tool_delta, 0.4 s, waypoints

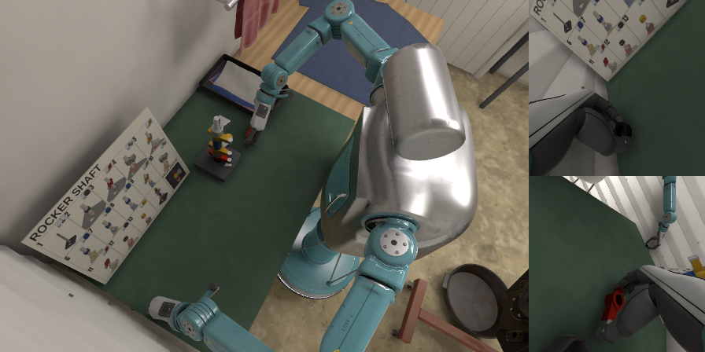R 68 990 649, -25 97 5, -21 0 -98, 75, tips 14 3 125, 21 95 126, 4 91 126. L -154 990 43, -4 99 -13, 96 0 -28, 24, tips 16 -26 124, 21 -66 125, 4 -65 125. Base. Camera 1012, 10 90 43, 99 -11 0

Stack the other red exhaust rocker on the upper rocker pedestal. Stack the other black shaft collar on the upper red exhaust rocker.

R493503461503500512485t501515501i499486501m500498500 L507501461501500507485t501485496i499510497m500505498 B500500500
